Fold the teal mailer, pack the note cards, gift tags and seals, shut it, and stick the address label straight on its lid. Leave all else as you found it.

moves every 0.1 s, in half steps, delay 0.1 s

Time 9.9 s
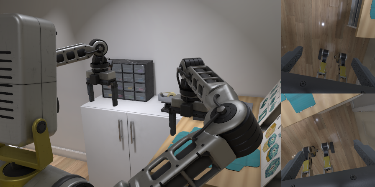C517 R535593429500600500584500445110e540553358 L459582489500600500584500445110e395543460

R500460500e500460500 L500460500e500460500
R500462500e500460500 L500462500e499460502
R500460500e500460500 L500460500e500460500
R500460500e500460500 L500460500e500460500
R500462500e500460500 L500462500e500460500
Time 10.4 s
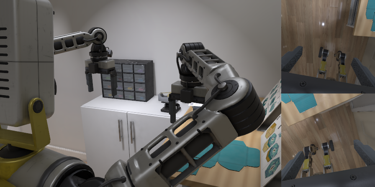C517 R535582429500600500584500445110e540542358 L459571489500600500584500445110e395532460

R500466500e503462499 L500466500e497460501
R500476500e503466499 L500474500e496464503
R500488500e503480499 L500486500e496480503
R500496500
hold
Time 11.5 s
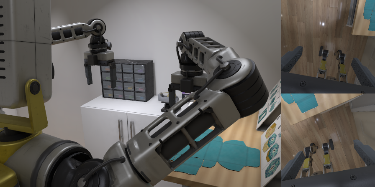C517 R534576429500600500584500445110e540533358 L459565489500600500584500446110e394523460

B508500527
R499500502 B511500536
L499500502 B514501544
R498500504 B516501552
L497500501 B518501559
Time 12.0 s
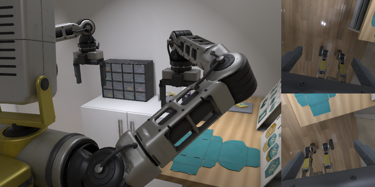C517 R528576448500600500590500456110e543533375 L446565497500600500590500457110e387523460

B519501565
B521501570
L497500501 B523502574
B524502578
B524502581
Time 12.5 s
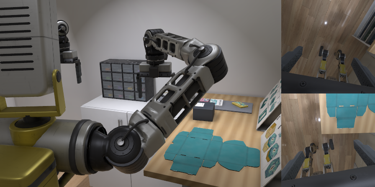C517 R509576481500600500598500481110e541533413 L416565508500600500598500481110e369523457

B525502583
B525502583
R499500502 B525502583
B525502582
B524502579
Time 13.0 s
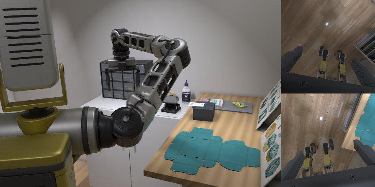C517 R475576513500600500599500511110e527533458 L378565511500600500599500512110e349523448

B523501576
B521501571
B520501566
R501500498 B518501560
B516501553
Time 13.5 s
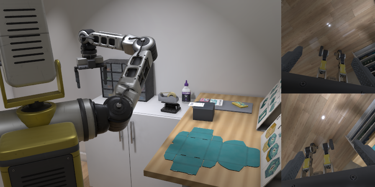C517 R439576531500600500593500537110e503533493 L347565504500600500593500538110e334523435

L502498501 B514501546
B512500538
L502500501 B509500529
R503500499 B506500520
L503500499 B503500511
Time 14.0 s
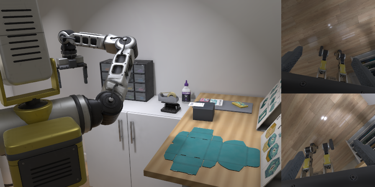C517 R418576537500600500586500550110e485533510 L330565496500600500586500551110e328523426

R504498500 B502500502
R504500502 B506500494
B513500486
B521500478
L500502504 B528499470
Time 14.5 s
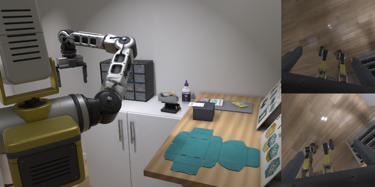C517 R418576540500600500587500549110e483533513 L330565501500600500587500549110e326523428

B535499463
R502500501 L503500504 B541498456
B547498449
B552497443
B557497438
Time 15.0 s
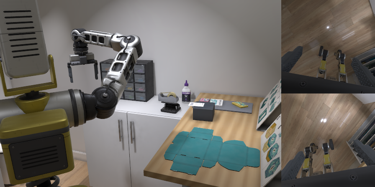C517 R429576559500600500594500535110e489533521 L336565534500600500594500535110e321523460

L501500503 B562496434
R502502501 B565496429
B568495426
B570495423
R502500501 B572495422
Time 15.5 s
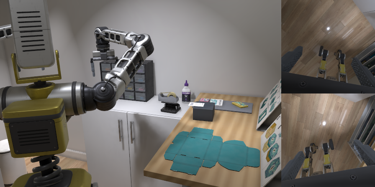C517 R453576585500600500600500510110e501533532 L357565585500600500600500510110e324523516

R502500501 B573495421
B574495421
B573495421
B571495422
B569495425
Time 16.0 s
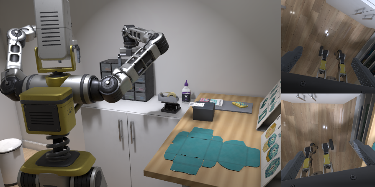C517 R488576606500600500598500480110e518533541 L395565634500600500598500480110e343523577

B566495428
B563496432
B558496436
B554497442
B548498448
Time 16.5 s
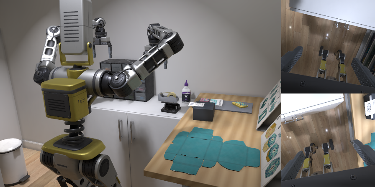C517 R521576615500600500590500456110e534533545 L440565666500600500590500456110e376523625

B543498454
R497498501 B536498460
B530499467
L498500499 B523500475
B516500483
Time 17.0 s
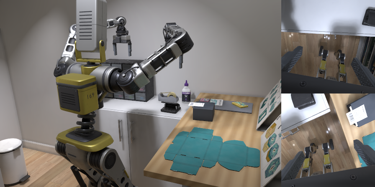C517 R542576616500600500582500443110e545533545 L469565678500600500582500443110e402523650

R497500501 L496500500 B508500491
B502500495
B500500492
B501500483
B503500473
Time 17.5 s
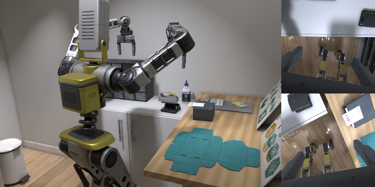C517 R546576614500600500580500440110e547533544 L475565679500600500580500440110e408523655

R503500499 L503500499 B504500464
B505500455
R501500498 B505500447
R501500498 L503500499 B506500440
B507500434
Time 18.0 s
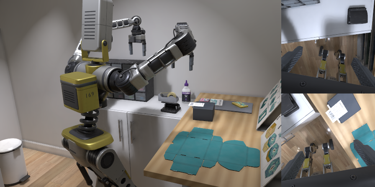C517 R555576597500600500569500428110e545533529 L495565673500600500569500428110e423523659

R501500498 B507499429
B507499425
L501500498 B507499421
B508500418
B508500417
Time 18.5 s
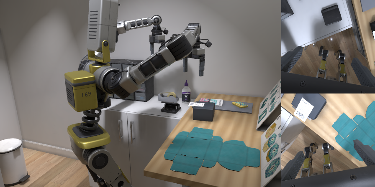C517 R564576565500600500547500412110e536533503 L527565654500600500547500412110e453523660

B508500417
B508499418
B508499420
B507499423
B507500427
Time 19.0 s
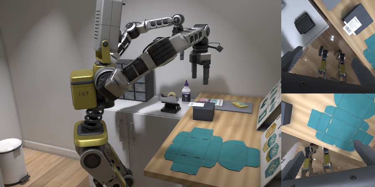C517 R563576528500600500518500402110e518533477 L555565624500600500518500402110e486523652

B506500432
B506500438
B505499445
B505500453
R499500502 L499500502 B504500461
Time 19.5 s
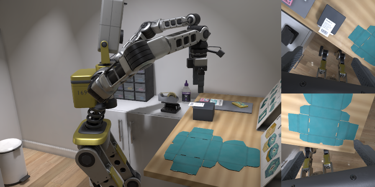C517 R555576501500600500495500400110e498533462 L569565596500600500495500400110e510523639

B503500470
R501500503 B502500479
B501500488
R501500503 L500500504
hold
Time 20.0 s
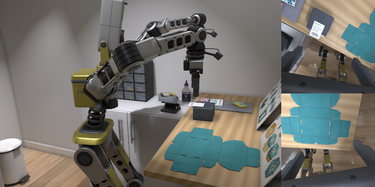C517 R550576492500600500486500401110e489533457 L573565586500600500486500401110e519523632

hold
hold
hold
B500500496
B501500484
B503500467
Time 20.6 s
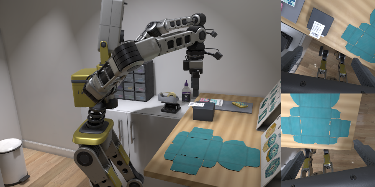C517 R550576492500600500485500401110e488533457 L573565586500600500486500401110e519523632

R499500497 L500500496 B504500450
B505500439
R497500496 B505500435
B505500438
R500500500 B504499447
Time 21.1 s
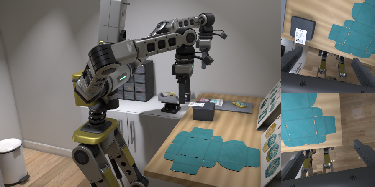C517 R535576472500600500466500406110e470533450 L577565559500600500466500406110e532523617

B503499461
B502500479
R503500504 L501500503
L502500505
hold
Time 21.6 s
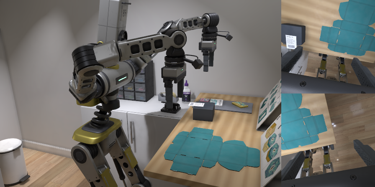C517 R527576463500600500457500410110e458533448 L577565546500600500457500410110e539523606

hold
hold
hold
R502504501 L500506500
R505528503 L498534504
R511558505503500499495 L497568505497500501495
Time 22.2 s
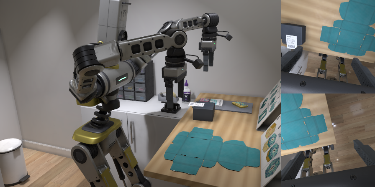C517 R528576464500600500457500410110e458533448 L577565546500600500457500410110e539523607

R514586507 L498598508496500503500
R517600510504498497492e513532486 L496614509496498503488e532544540
R519606511505498498500e517534488 L495624511495498502500e532550535
R519606511505500498492e520538490 L495624511495500502492e526546528
R520608510504500497500e524540492 L495624511496500503500
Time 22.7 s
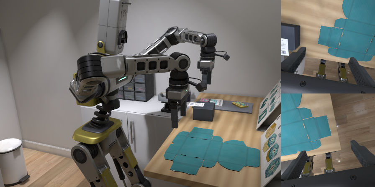C517 R531598466501600503458503409097e461541445 L576591548499600497458497409096e546532615

R519608511504498497491e528540493 L495622511496498503492e531560519
R517608510504498497500e529542496 L495624511495498502500
R515606510504498497492e528544498 L496624509495500502492
R509606504504500497500e526548497 L497624507497500501500e523566502
R506604501e523548498 L498618504497498501500e523572498
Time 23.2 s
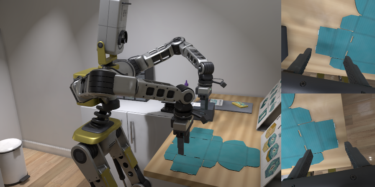C517 R536627469503600506459507409072e469552443 L575624551497600493459492409072e553547619

R504586502503500499500e520540501 L499598502
R502562501 L500572500
R500540500 L498546499
R499528502498500499497 L498528499500500500497
R499516502500500500497 L501516498
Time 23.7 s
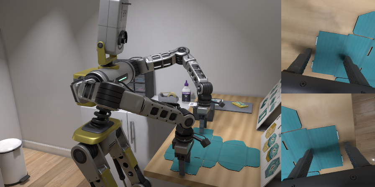C517 R537647469503600508459509409072e474562443 L574647552496600492460491409072e557560617

R501516503
hold
hold
hold
hold
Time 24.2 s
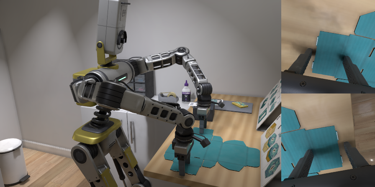C517 R537647469503600506459506409070e475562444 L574648552498600494460494409070e557560616

R502510510500500500500 L497510496500502500500
R501506516496500503500 L495504496503502499500e502506496
R505504522 L494504490502500501500e503512499
R505504522 L491502487e504516497
L494502490
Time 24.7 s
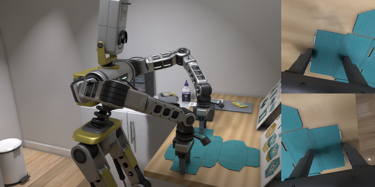C517 R538648471502600503459504409069e477561445 L574648551498600497459496409069e557561615

R500502504 L495502491
R496496494 L492496480
R492490485 L485490471
R494488488 L488486474
R500488500 L494486486
